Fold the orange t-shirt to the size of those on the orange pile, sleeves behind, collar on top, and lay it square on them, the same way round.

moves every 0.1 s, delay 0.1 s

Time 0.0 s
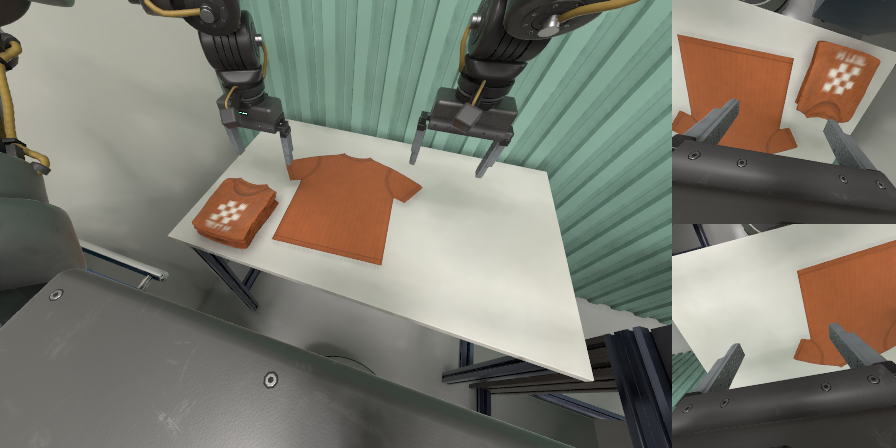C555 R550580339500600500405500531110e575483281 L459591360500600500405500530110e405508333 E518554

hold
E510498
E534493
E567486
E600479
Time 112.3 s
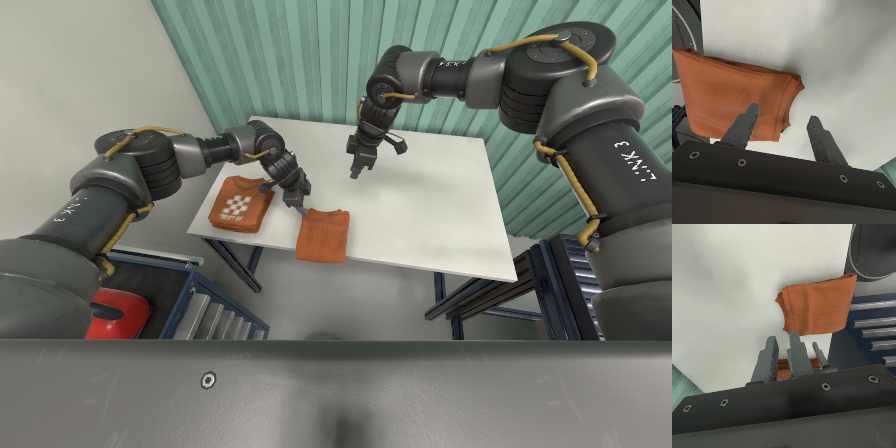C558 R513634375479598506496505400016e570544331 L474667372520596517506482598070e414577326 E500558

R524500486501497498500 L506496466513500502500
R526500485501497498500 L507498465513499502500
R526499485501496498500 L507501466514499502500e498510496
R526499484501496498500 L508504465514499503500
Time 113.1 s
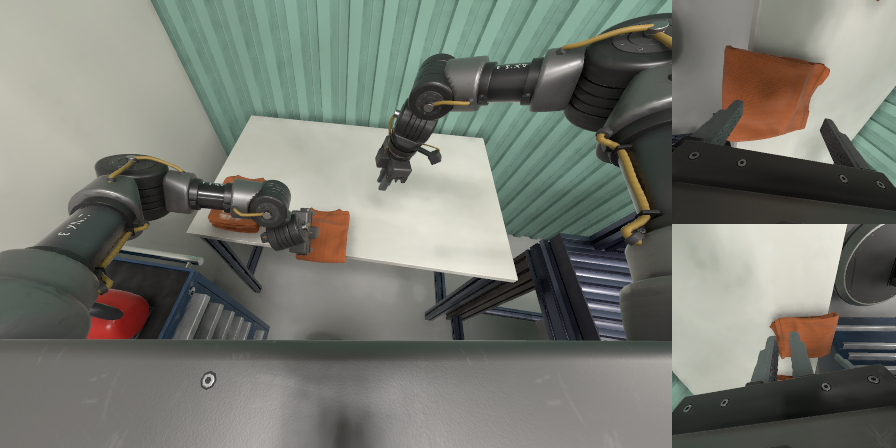C558 R532633364484598508505509401016e590541327 L479667344514584553506446584100e410587321 E500558

R523500485501496497500e520493492 L508511474514498502500
R522500485501496498500e519494492 L507513477514498501500
R522500485501497498500 L505516478514498501500
R522500485500497498500 L505518480514498501500
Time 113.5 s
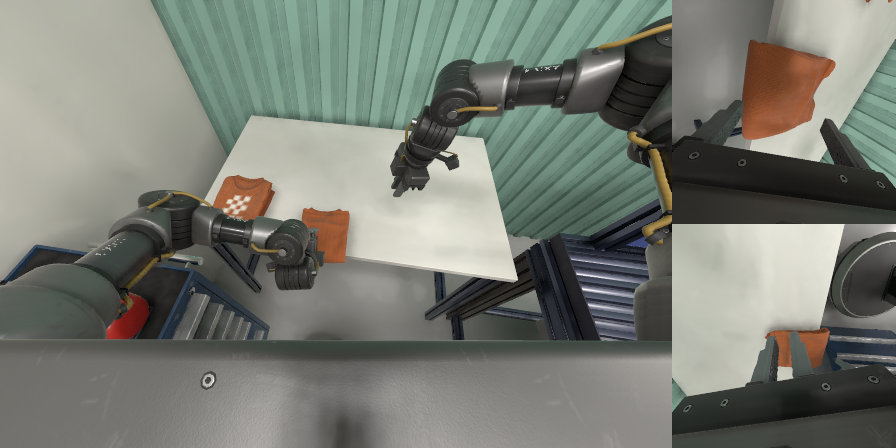C558 R541633358487599509511510401016e599539324 L483671333511572568505431572100e418604314 E500558

R523500485500496498500 L504521482512497502500
R522500485500496498500 L503520486511498501500
R521500485501496498500 L502520489509498501500
R520500485501496498500 L502517494508499500500
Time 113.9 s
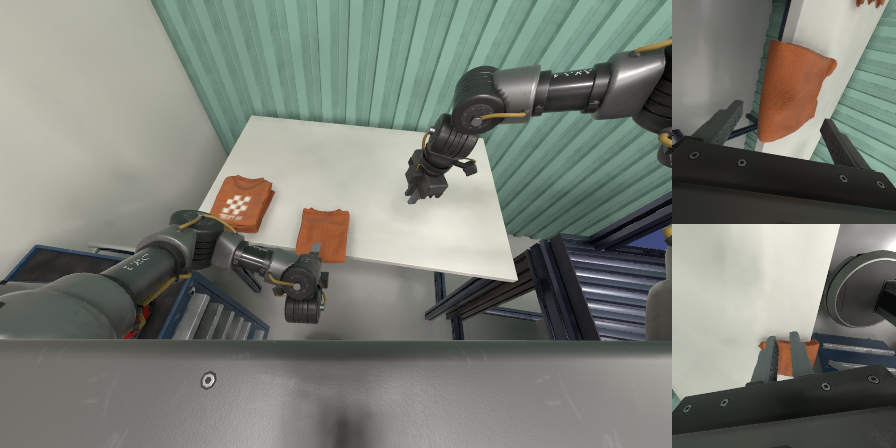C558 R550633352489599509516510402016e606537320 L484678326507560580504420559100e427612309 E500558

R519500485500496498500 L501515497506499500500
R518500486500496498500 L501512499505500500500
R516500488500497498500 L500512501504500500500
R515500489500497498500 L500511502504500500500
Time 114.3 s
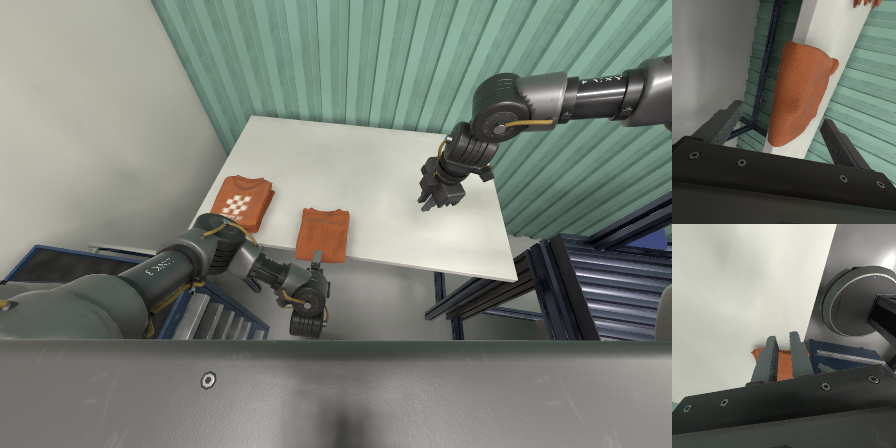C558 R558633346491599509522511403016e613537317 L485684324506551586503414551100e436614308 E500558

R512500490 L501509504503500500500
R510500492501498499500 L501507504502500500500
R508500493500498499500 L500504504
R506500495500498499500 L500503504
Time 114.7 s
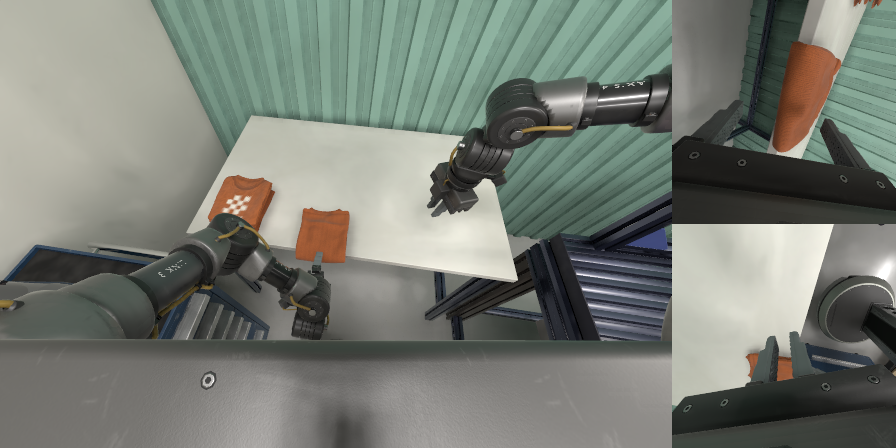C558 R563633342493599510525511404016e618537314 L485688326507547588503412547100e442613308 E500558

R504500496e502496498 L500502503
hold
hold
hold
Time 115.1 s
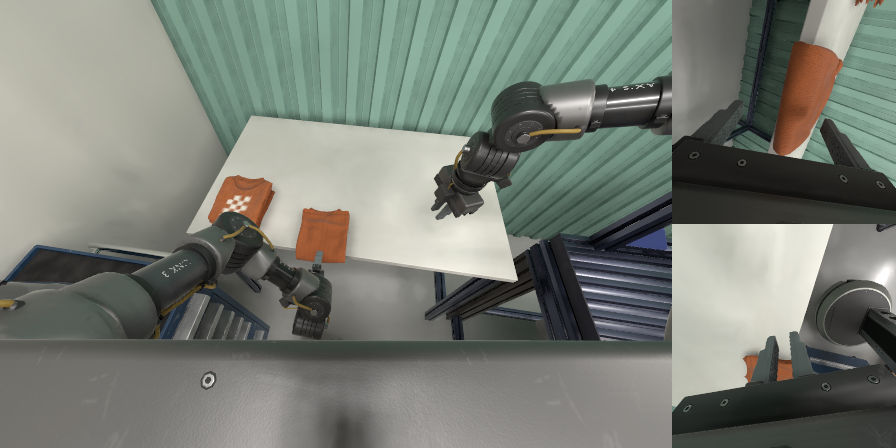C558 R565634340493599510527511404016e619536312 L485689327507547588503412547100e444612308 E500558

L500500503
L500500506
L501500511
L501500514
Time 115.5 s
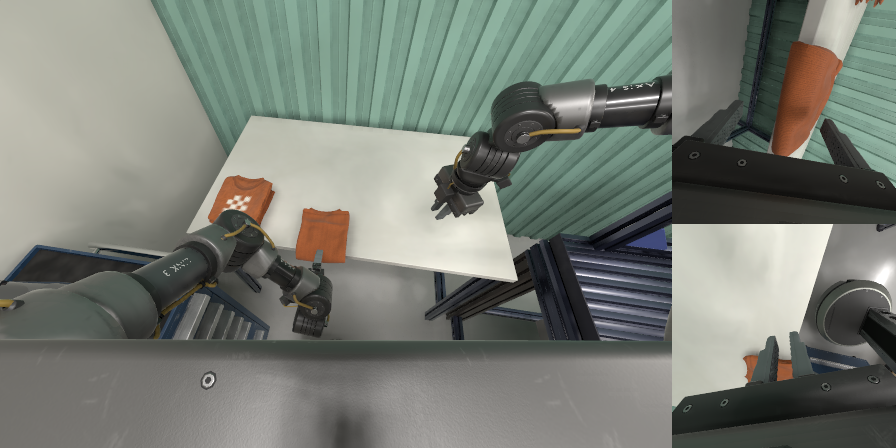C558 R565634341493599509527511404016e619536313 L485689329507547588503412547100e445612309 E500558

L501500517
L501500519
L501500519
L501500519500500500500
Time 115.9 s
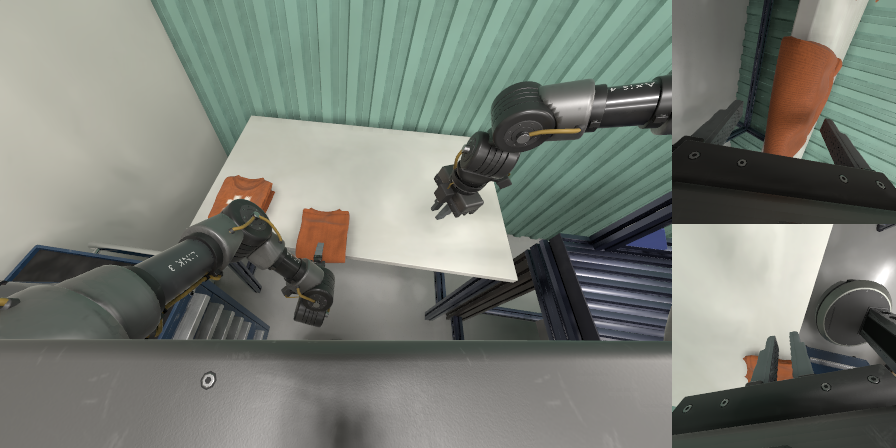C558 R565634341493599510527511404016e619536313 L486690335507547588503412547100e450607312 E500558

L501500518
L501500516
L500500512e502491506
L500500508e493493506
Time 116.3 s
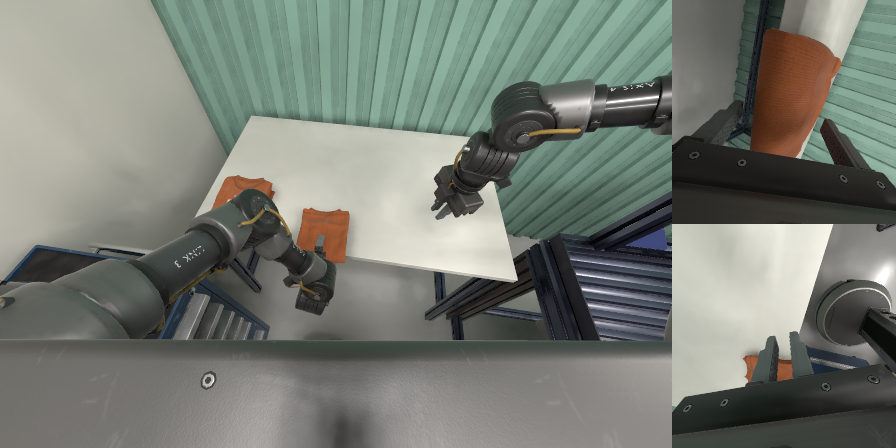C558 R565634341493599509527511404016e619536313 L486690343507547588503412547100e455601315 E500558

L500500505e492496505
L500499502
hold
hold
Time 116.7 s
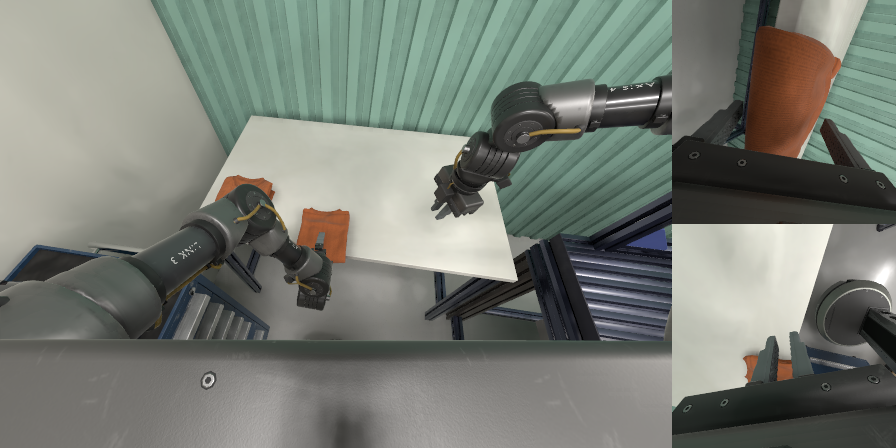C558 R565634341493599509527511404016e619536313 L487690344507547588503412547100e453600316 E500558

hold
L500499500
L500497500
L500494500500501500500
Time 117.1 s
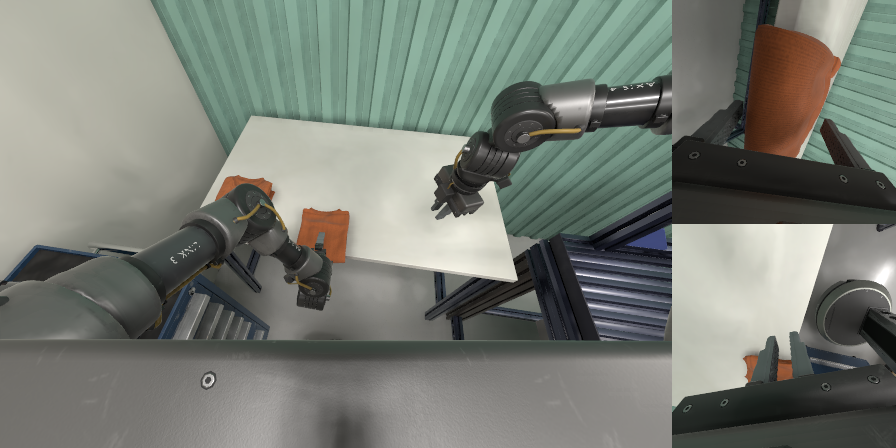C558 R565634341493599509527511404016e619536313 L487689344507547588503412547100e453599316 E500558

L500493500
L500493500
L500494500
L499494500
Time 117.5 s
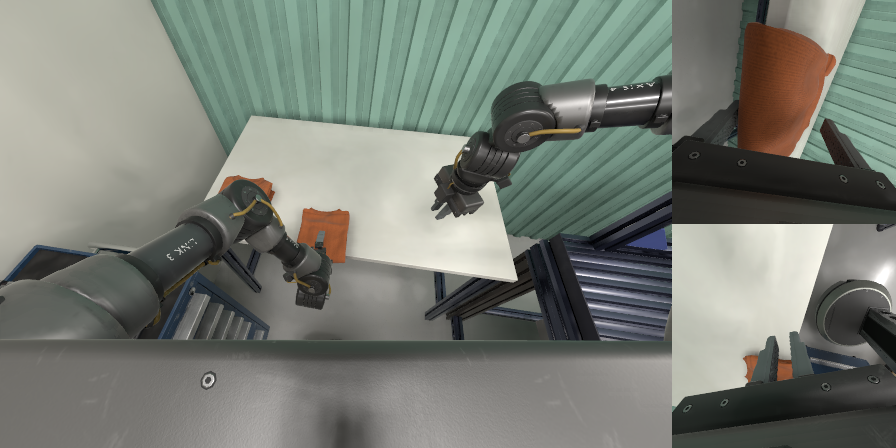C558 R565634341493599509527511404016e619536313 L487686344508547588504412547100e451598317 E500558

L499494500
L500493501
L501493500
L500494500
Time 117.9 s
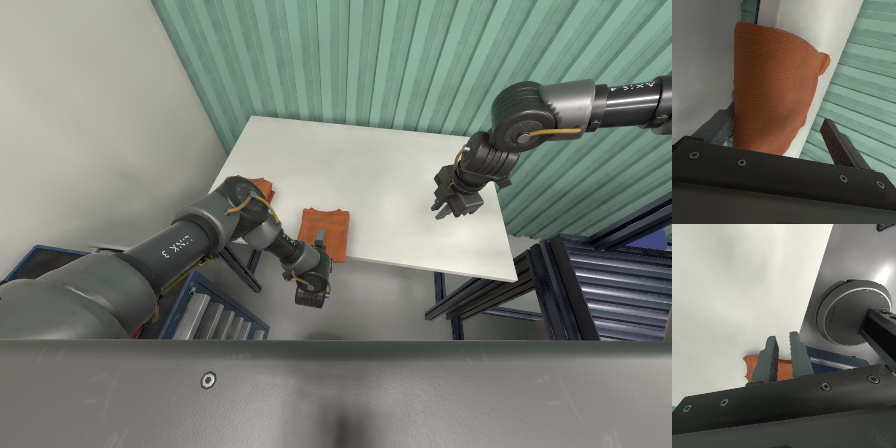C558 R565634341493599509527511404016e619536313 L487684344508547588504412547100e449597318 E500558

L499494500
L499494500
L500494500
L501494500
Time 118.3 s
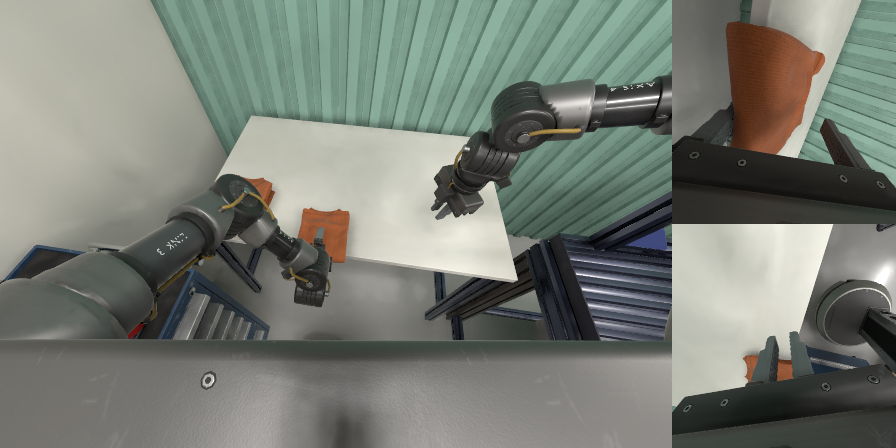C558 R565634341493599509527511404016e619536313 L487682344508547588504412547100e447597319 E500558

L500494500
L499494500
L500494500
L500495500
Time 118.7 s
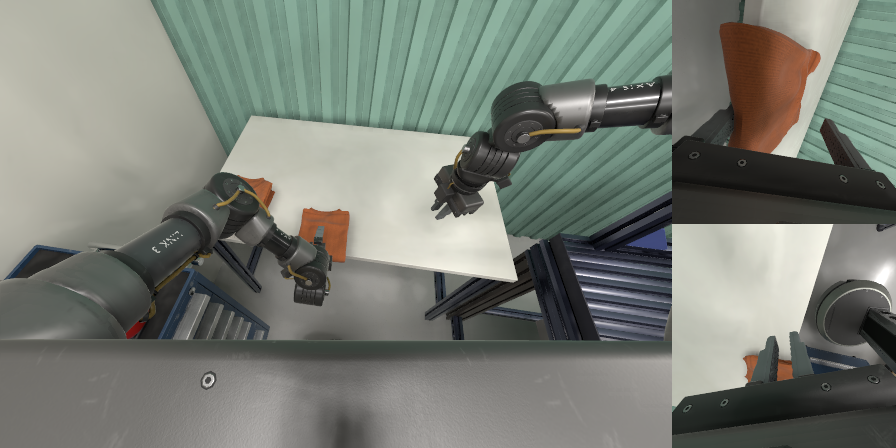C558 R565634341493599509527511404016e619536313 L486679344507547588504412547100e444596319 E500558

hold
hold
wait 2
L500503499501499500460
L500507497501499500460
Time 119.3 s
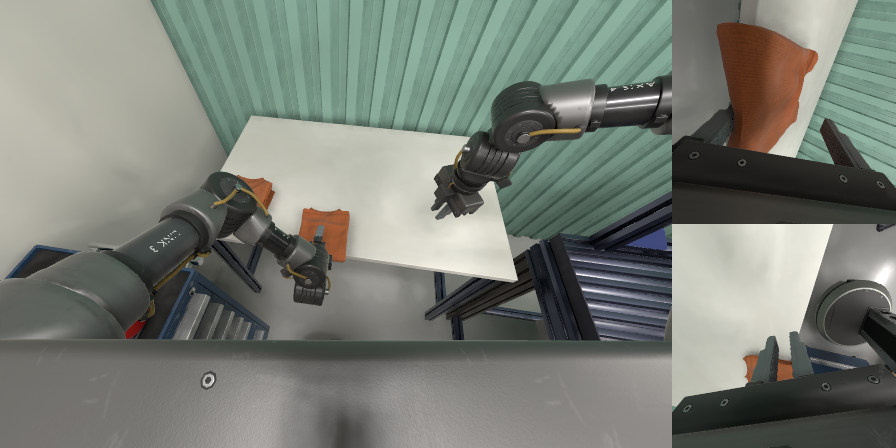C558 R565634341493599509527511404016e619536313 L486679344507547588504412547100e444596320 E500558

L500509495500499500460
L500508495500500500460
L500508495500500500460
L499508496500500500462
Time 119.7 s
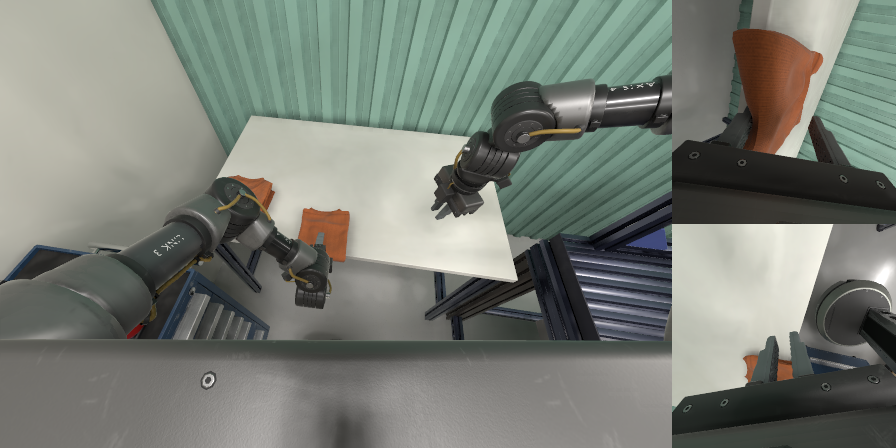C558 R565634341493599509527511404016e619536313 L487681343506546588503411546060e445599318 E500558

L499509495
L499508495
L500506497
L500502499
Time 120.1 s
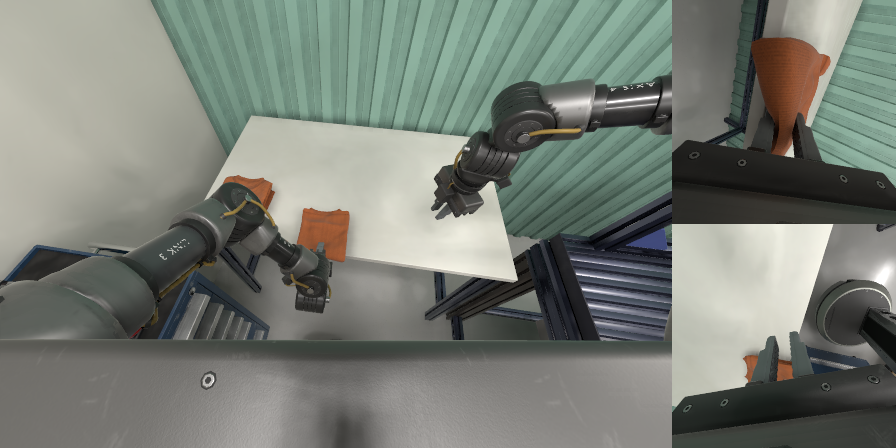C558 R565634341493599509527511404016e619536313 L486685341506546588503411546022e447601316 E500558

hold
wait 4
L500500500500500500494
L500501499
L500502499
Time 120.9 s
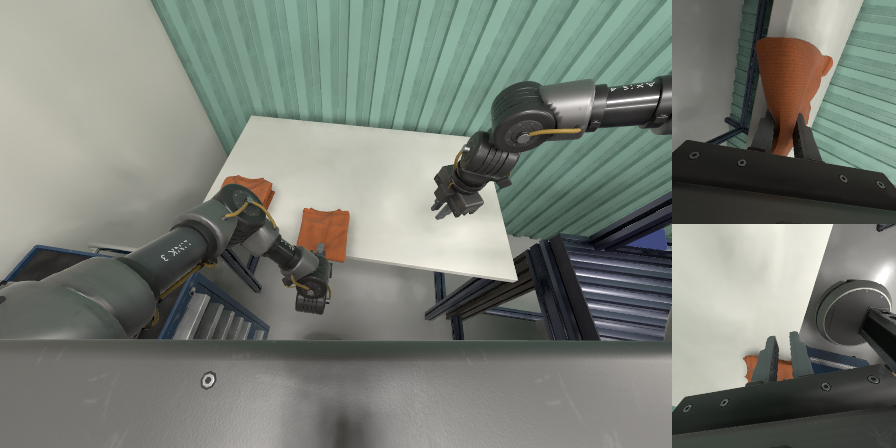C558 R565634341493599509527511404016e619536313 L486686341506546588503411546022e447601316 E500558

L499502498499501500500
L499502499499501500494
L500501499
L500501499500500500497
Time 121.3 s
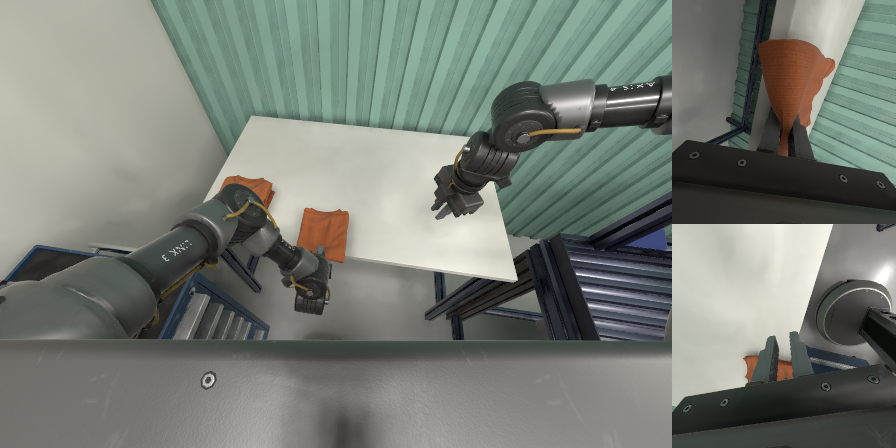C558 R565634341493599509527511404016e619536313 L486686340507547588504412547011e448601316 E500558

hold
L499500500500500500497
L500500500
hold
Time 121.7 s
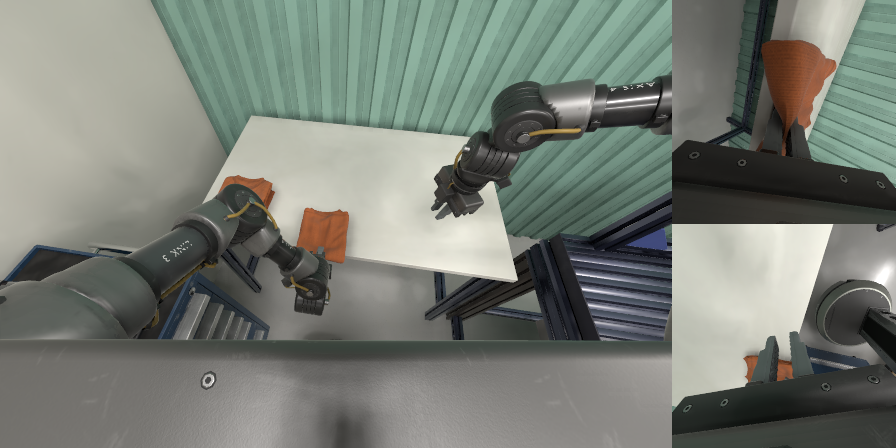C558 R565634341493599509527511404016e619536313 L486687340507547588504412547006e448601316 E500558

hold
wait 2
Le505503497
Le509504496
Le511504495
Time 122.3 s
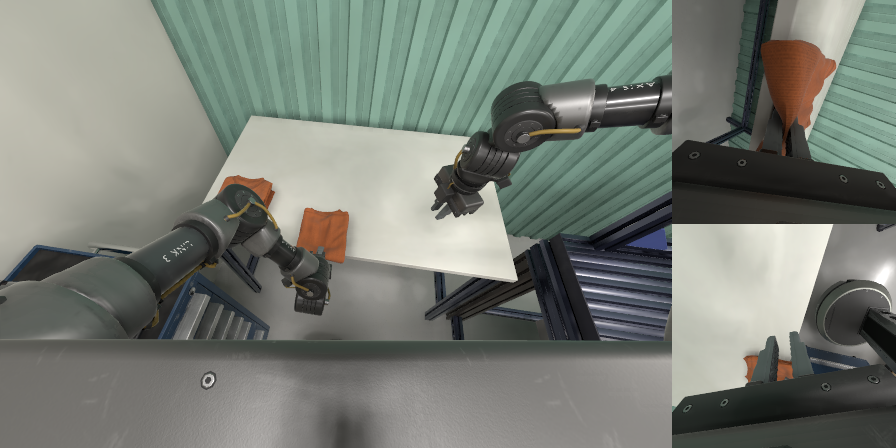C558 R565634341493599509527511404016e619536312 L486686340507547588504412547006e450601315 E500558

L500499500
L500498500499499501500e502500499
L499496500498499501500e497498501
L499494500497500500500e495495503
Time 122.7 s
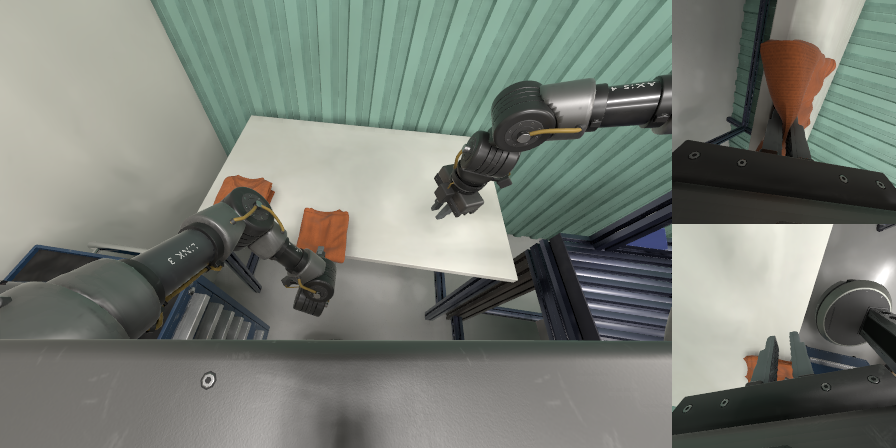C558 R565634341493599509527511404016e619536313 L486686340507547588504412547006e451602315 E500558

L500492499496500500500e491496505
L500489500495500500500e488494506
L500487500495500501500e487493506
L500485500494500501500e486492507
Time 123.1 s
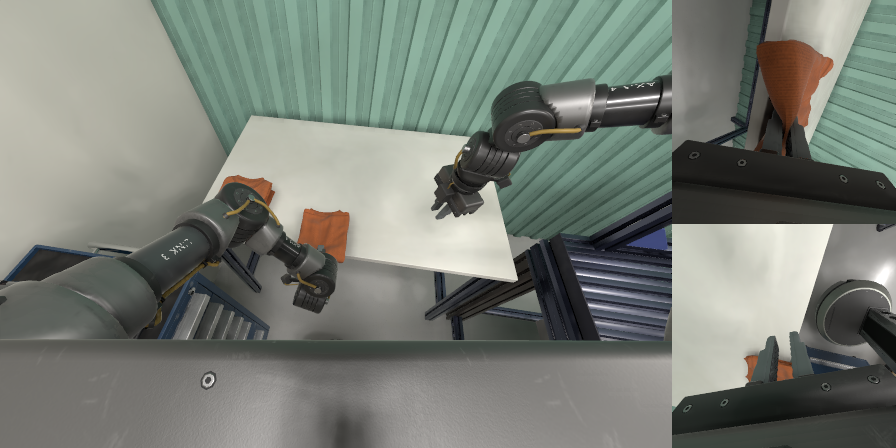C558 R565633341493599509527511404016e619536312 L486683340507552585504415552006e448600317 E500558

L500483499492499500500e485492506
L500481500491499500500e482493507
L500480501490500501500e481492507
L500479502490500501500e484489508
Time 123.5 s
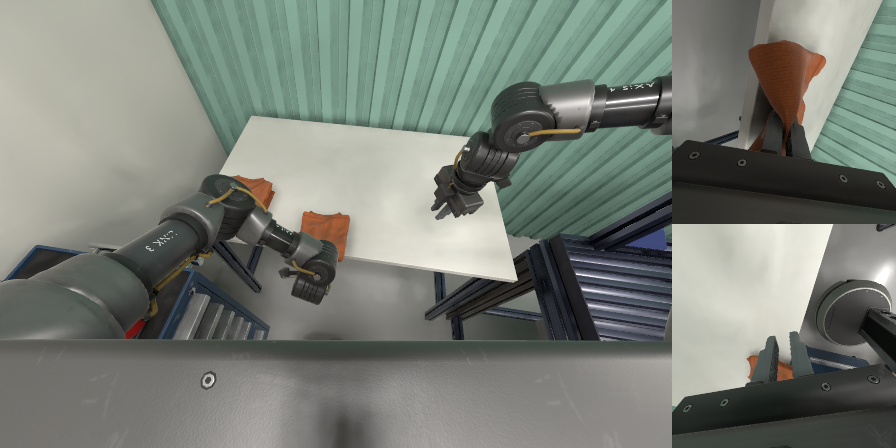C558 R565634341493599509527511404016e619536313 L486677340506561579504420560006e442597319 E500558

L500477504489500501500e488480511
L501476507488500501500e494466516
L501477509488500501500e497456519
L501477510487500501500e497452517
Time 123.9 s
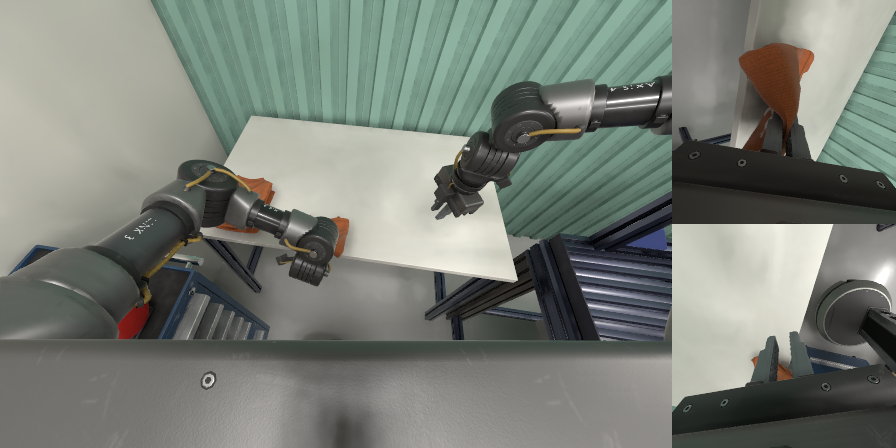C558 R565634341493599509527511404016e619536313 L486668341505572569506431572006e437589324 E500558

L501477511487500501500e495452515
L501477511487500501500e494453513
L500478513487500501500e493457509
L501478515487500501500e490465506
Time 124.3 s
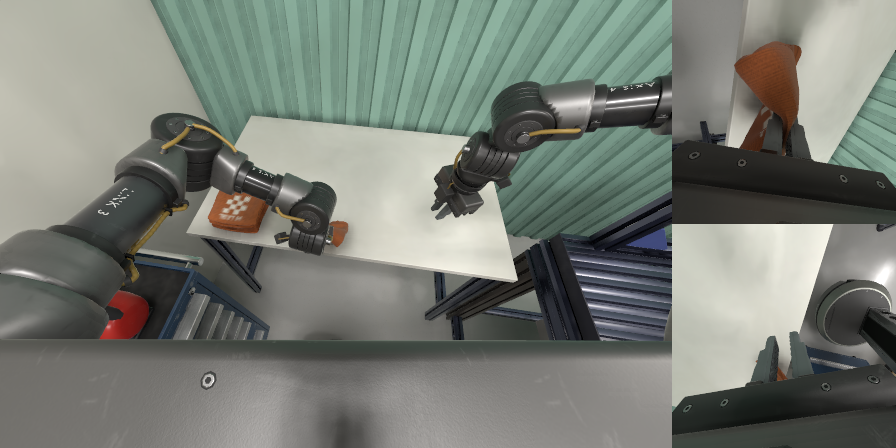C558 R565634341493599509527511404016e619536313 L487658346504584554507446584006e435566331 E500558

L501478517487500501500
L501479517487500500500
L501479518487500500500
L501480518488500501500
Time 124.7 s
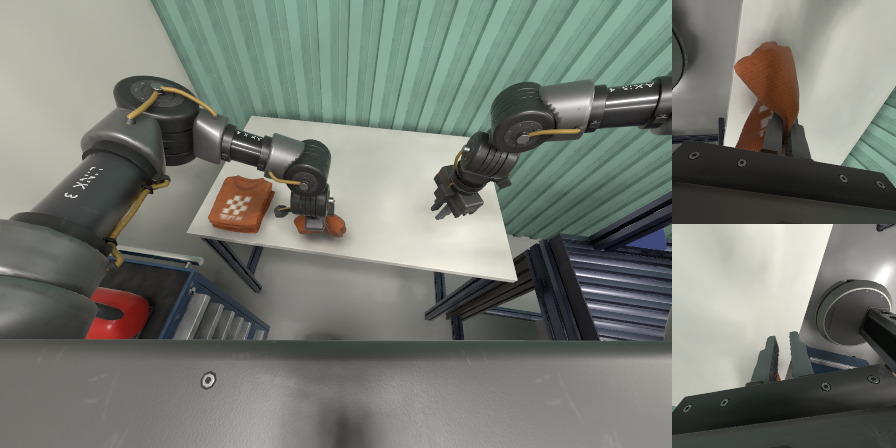C558 R565634341493599509527511404016e619536313 L487649353503592539507461592006e431557332 E500558

L501480519489500501504
L501481519489500501500
L501482519490500501500
L501483519491500501500
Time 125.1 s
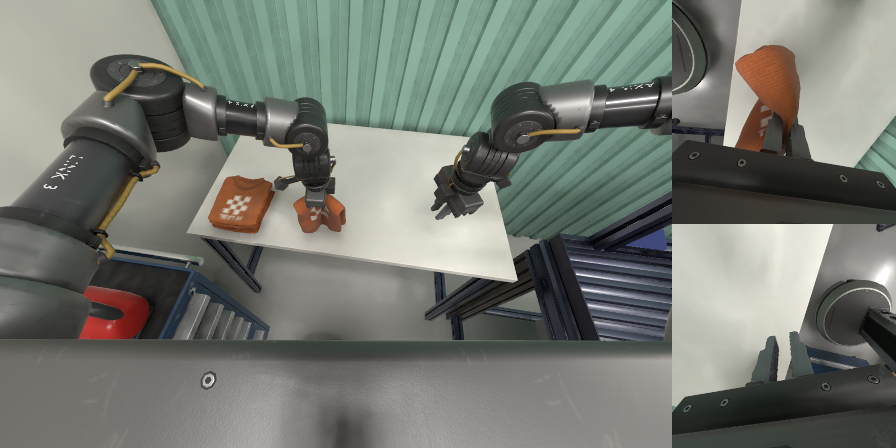C558 R565634341493599510527511404016e619536313 L487642361501597524508476597006e432551332 E500558

L501483517492499500500e512485500
L500482515493499500500e514480499
L500482513494500500500e512481499
L499483510496500501500e510484498
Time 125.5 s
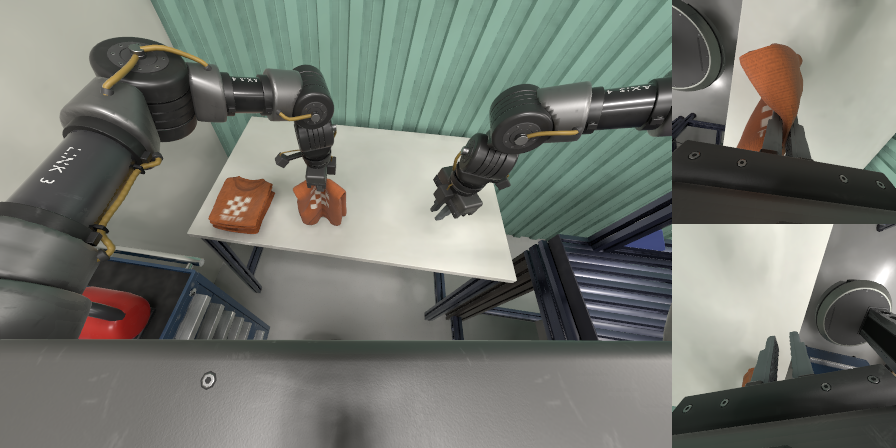C558 R565635341493599510527511404016e619537313 L488636367501599514507486599006e436547332 E500558

L497482509497500501500
L496485507497500501500
L496484506497500500500e504485498
L495487504e501484498
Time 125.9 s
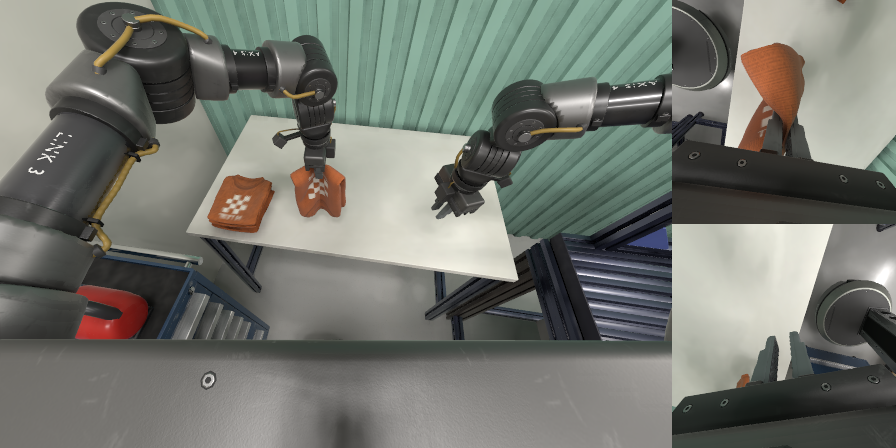C558 R565633341493599510527511404016e619535312 L487628371500600509507491599006e439540331 E500558

L495489503499500500500e501488499
L496491502499500500500e500492499
L497492502
L497494501
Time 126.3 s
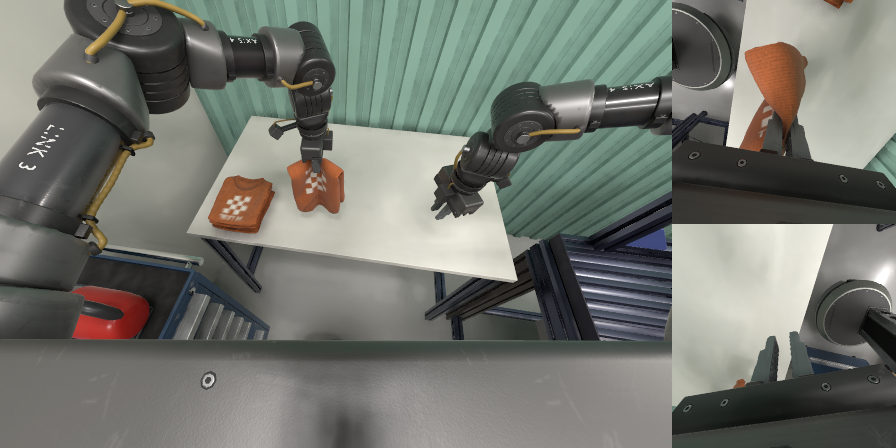C558 R565634341493599510527511404016e619536313 L485625372500600507507493599006e440536331 E500558

L498495500
hold
hold
hold
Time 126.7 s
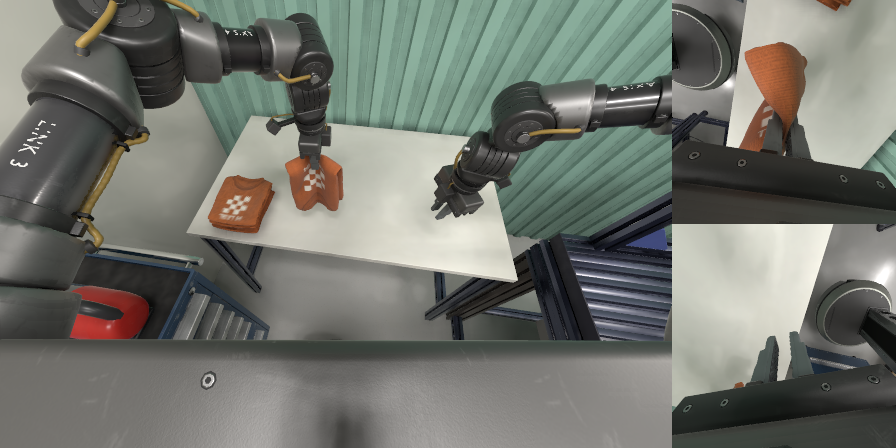C558 R565634341493599509527511404016e619536313 L485622372500600507507493599006e439534331 E500558

hold
hold
hold
hold
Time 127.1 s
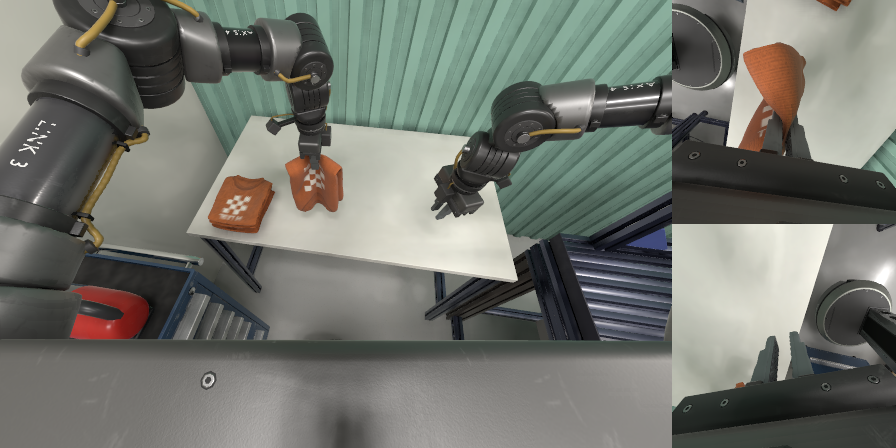C558 R565634341493599509527511404016e619536312 L485622372500600507507493599006e439534331 E500558

hold
hold
hold
hold
hold
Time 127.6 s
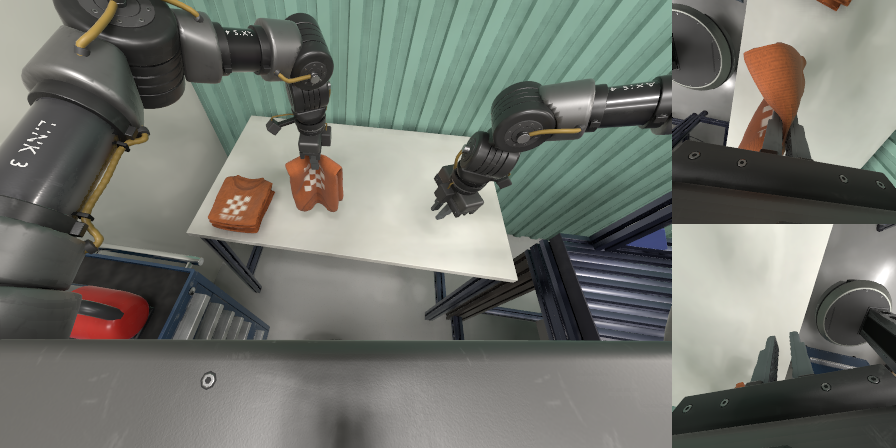C558 R565634341493599509527511404016e619536313 L485622372500600507507493599006e439534331 E500558

hold
hold
L498500500499502500500
L497499500499503500500
L495499501500505500500
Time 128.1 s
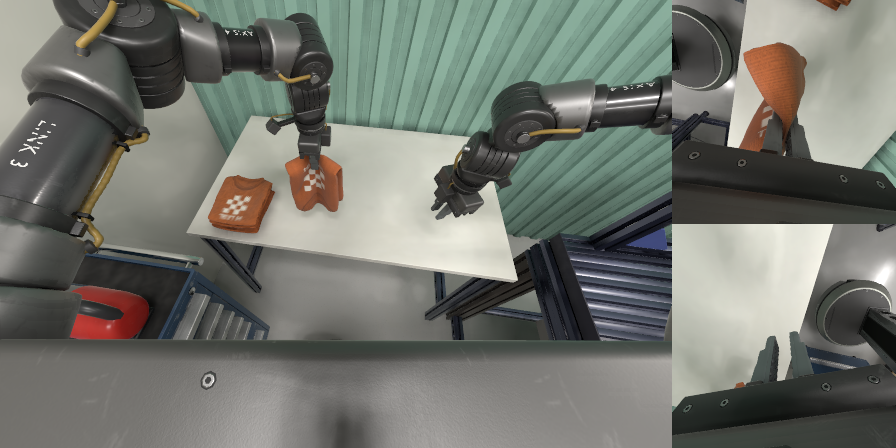C558 R565634341493599509527511404016e619536313 L484622372500600507509493599006e439534331 E500558

L494499501500507501500
L493499502500508501500
L493499502500509501500
L491499502500511501500
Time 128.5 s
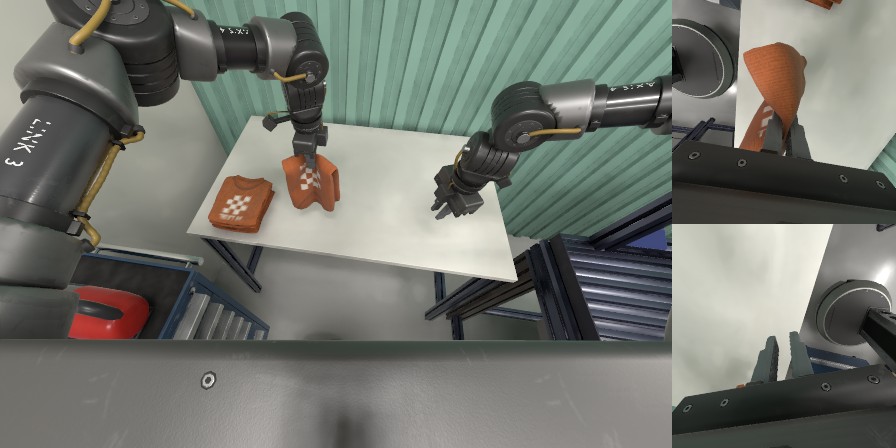C558 R565634341493599509527511404016e619536313 L482622373500600507520493598006e437533331 E500558

L490499502500513501500
L489498503500514500500
L487498503501515501500
L485498504501516501500
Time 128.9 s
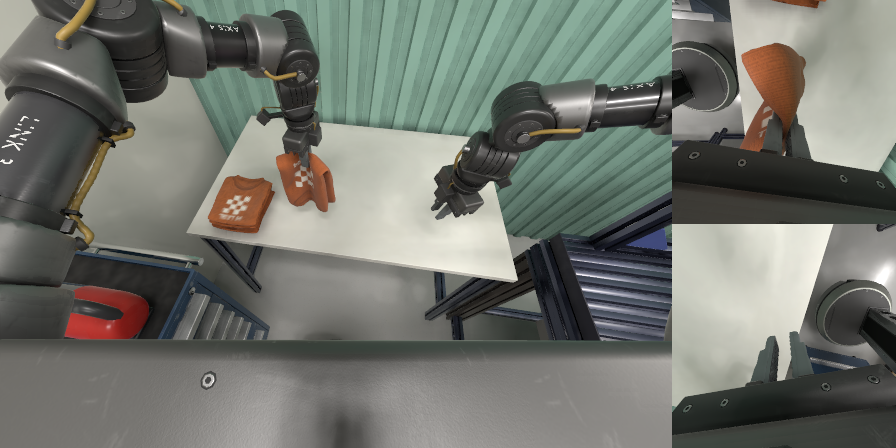C558 R565634341493599509527511404016e619536313 L478622374501600507535493593006e435532330 E500558

L485498505501518501500
L485498505501518501500
L485499505501518502500
L485499505501518502500
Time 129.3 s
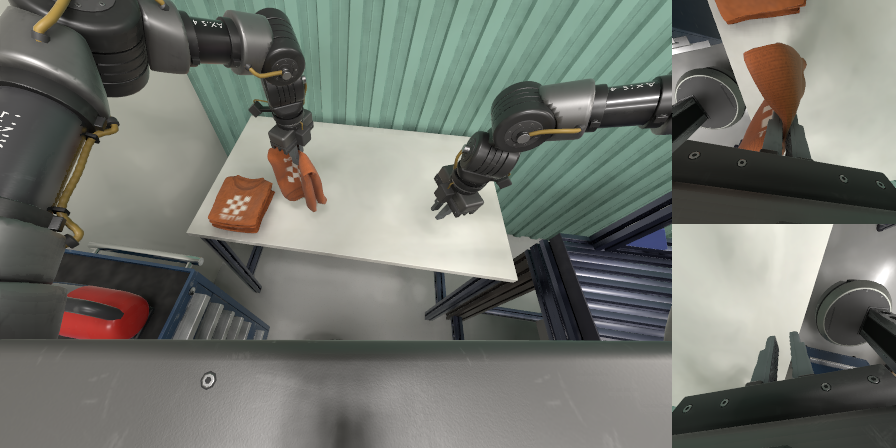C558 R565634341493599509527511404016e619536312 L472621376501600509557492582006e431530330 E500558

L484499505501519502500
L484498505501519501500
L484498505501518501500
L484498506502518501500
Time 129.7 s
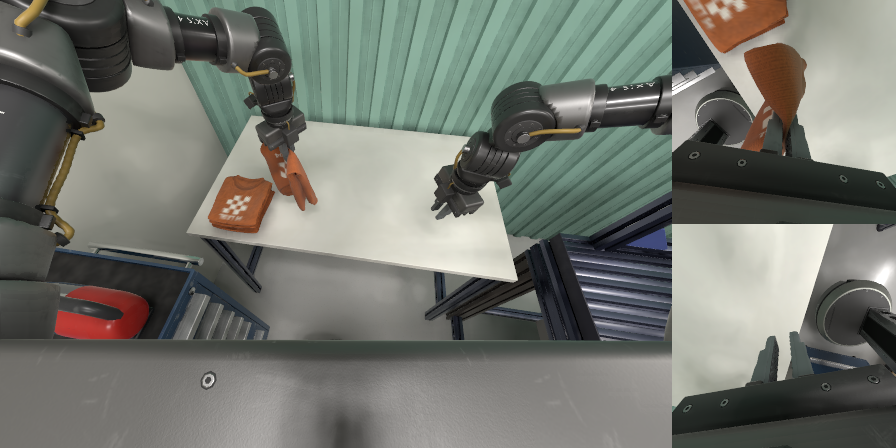C558 R565634341493599509527511404016e619536313 L465621379501600510578493562006e426527329 E500558

L484499506502518502500
L484499506502518502500
L484499506502517502500e488501499
L483498507503518502500e485503499
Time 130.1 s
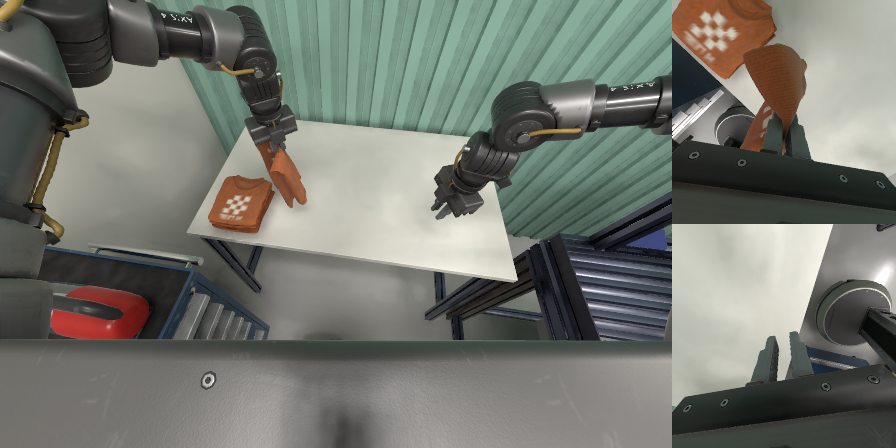C558 R565634341493599509527511404016e619536313 L459620381501599512591494541006e421526328 E500558

L483499507503518502500e486504499
L482499507502518502500e488500498
L484499507502517502500e489500498
L484499508503517503500e489501498
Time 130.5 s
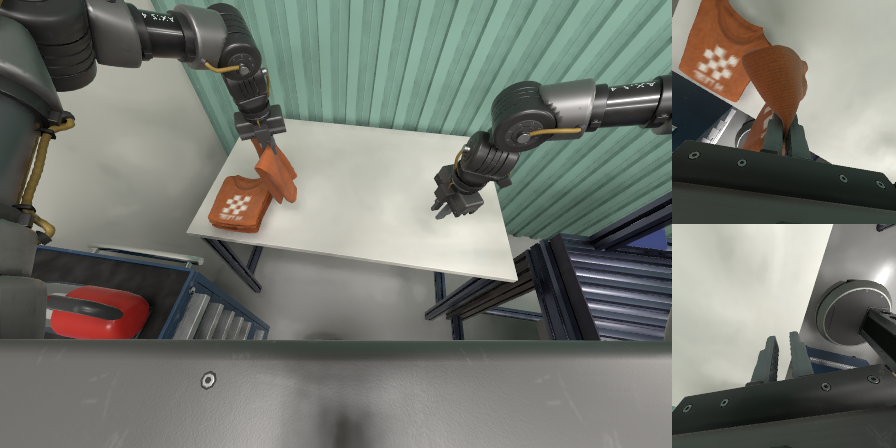C558 R565634341493599510527511404016e619536312 L452620384502599515598496518006e417527328 E500558

L485500507503518503500e489504499
L484499507503518503500e488502498
L484499507503517503500e488503498
L485500507503517503500e489503498
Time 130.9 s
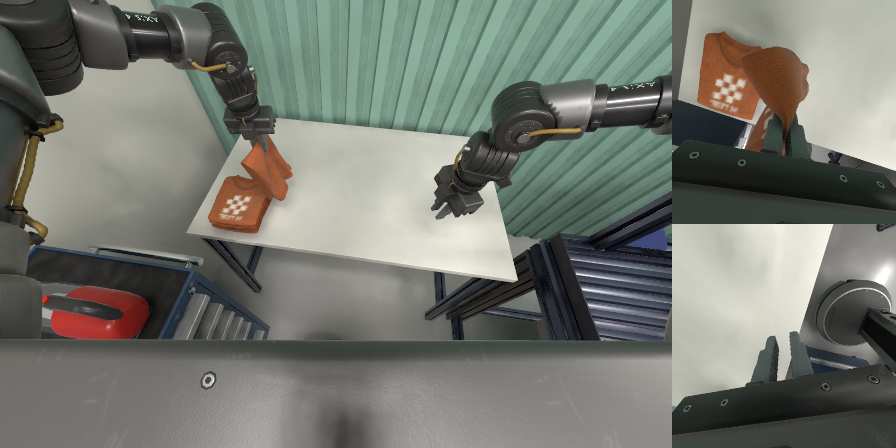C558 R565634341493599509527511404016e619536312 L446620387502598518600499496006e413528327 E500558

L485500507502518503500e490503498
L485500507502518503500
L485500507503518504500
L485500508503517504500e490504498
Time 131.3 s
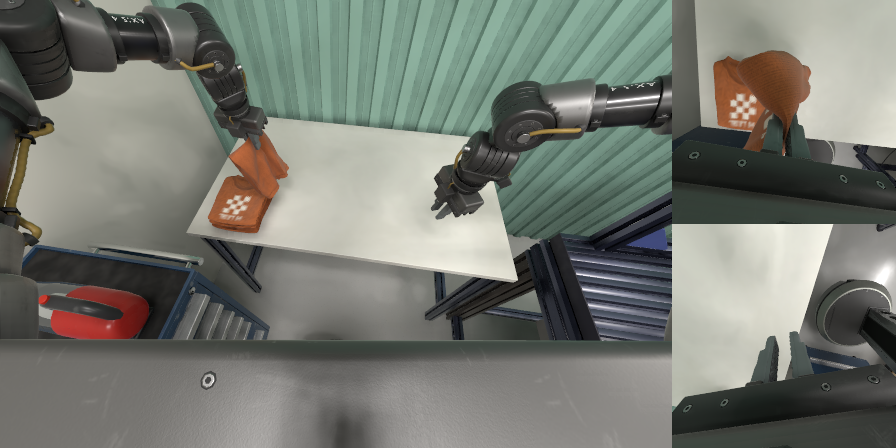C558 R565634341493599509527511404016e619536312 L440620390502598521595505469006e408528326 E500558

L486500508503517503500e489505498
L486500508503517504500e491506499
L485500508503518504500e491504498
L486500507503517504500e491504498
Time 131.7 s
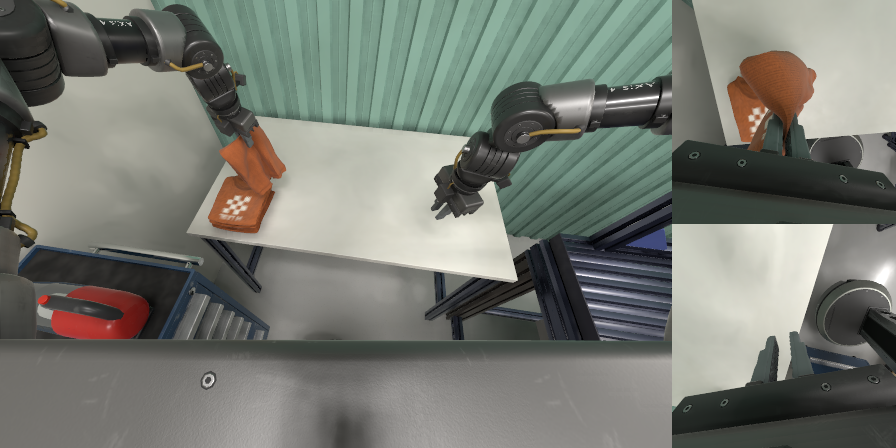C558 R565634341493599509527511404016e619536313 L434620393502597524585511448005e405531325 E500558

L487501507503517504500
L488500507503517505500
L487501507503517505500e493504498
L487500508503517505500e491505497
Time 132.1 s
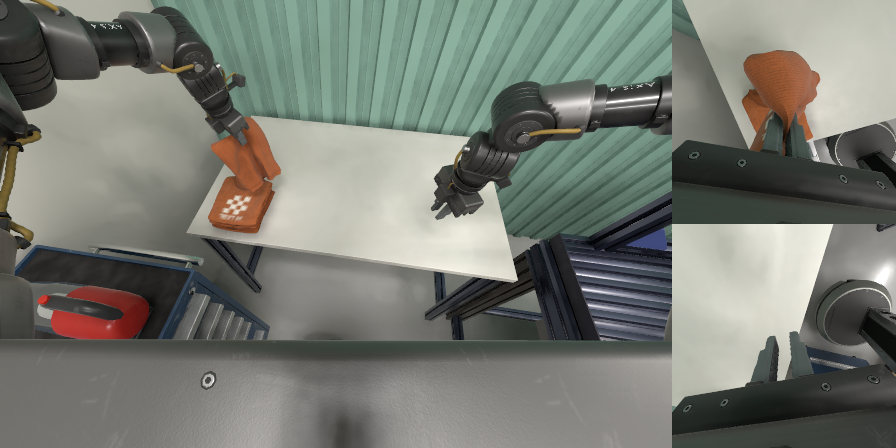C558 R565634341493599510527511404016e619536313 L429621396502596528569518430005e402531325 E500558

L488501508504517505500e493503498
L489501508504517505500
L489502506504517505500
L489502506504517505500e491506498
